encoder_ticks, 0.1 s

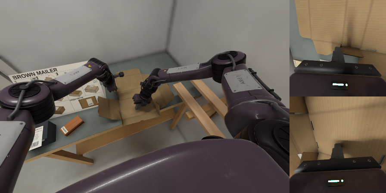R joints 79 40 -112 88 -41 9 140, 493 -105 16, 2 43 -90, -2 -90 -43, 0. L joints 83 -1 -113 42 -49 7 44, 674 -6 62, 29 -18 -94, -95 7 -31, 0. Torso joints 749. Base. Head -20 54. Camera 124 -27 670, 54 -20 -81, -34 -94 0
2948,2498,774,3049,1580,2147,3640,0,2992,2039,757,2521,1488,2123,2546,0,749,0,0,2048,1819,2666

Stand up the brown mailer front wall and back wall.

2941,2493,770,3043,1581,2146,3640,0,3015,2068,773,2589,1461,2106,2563,0,749,0,0,2048,1819,2666
